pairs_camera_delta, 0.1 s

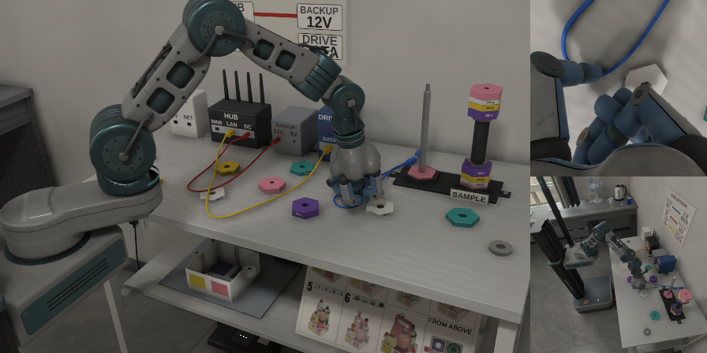R 214 63 1185, 25 84 49, 73 17 -66, 3, tips 0 -40 153, -21 0 86, 0 -18 114, 10 0 139. Base. Camera 1442, -7 -88 -47

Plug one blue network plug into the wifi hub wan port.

position x=-19 y=+13 z=-22 rotation rx=-1.9 ry=+0.5 rz=+1.5 grip=-3 thumb thumb_x=+0 thumb_y=+0 thumb_z=+0 index index_x=-1 index_y=+0 index_z=+9 middle middle_x=+0 middle_y=-6 middle_z=-15 ring ring_x=+3 ring_y=+0 ring_z=-3 | base forward=+0 left=+0 turn_left=+0.0
